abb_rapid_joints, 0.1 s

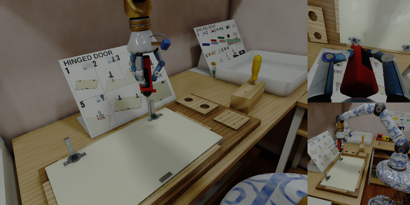R joints 14 35 10 80 -7 66 -69, 585 -72 202, 0 -1 -100, 40 92 -1, 40, tips 0 -23 146, 20 14 146, -31 20 146. Torso joints 516. Base. Camera 136 256 416, 69 -54 -48, -65 -76 -9
MoveAbsJ [14.4,34.6,10.4,80.1,-7.1,65.9,-69.1], vmax, fine, tool0;
g_MoveTo 40.0;
Set_thumb [0.0,-22.8,145.7];
Set_index [19.8,14.4,145.7];
Set_middle [-30.8,19.8,145.6];
Set_torso [515.7];
Set_base [0.0,0.0,0.0];

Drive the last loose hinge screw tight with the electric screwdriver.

MoveAbsJ [14.4,34.6,10.4,80.1,-7.0,65.9,-69.2], vmax, fine, tool0;
g_MoveTo 25.2;
Set_thumb [-2.0,-3.9,136.7];
Set_index [-11.1,4.4,127.7];
Set_middle [9.9,-1.3,121.2];
